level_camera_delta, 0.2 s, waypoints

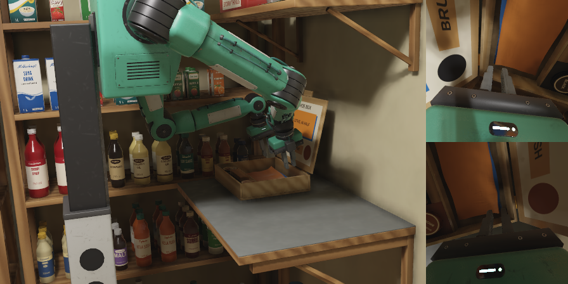R 253 460 1769, 18 93 32, 93 -26 25, 17. L 195 458 1970, 23 96 17, -93 27 -25, 18. Base. Camera 560, -1 20 98, 100 5 0

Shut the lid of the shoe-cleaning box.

R500499500 L500500500 B500500500
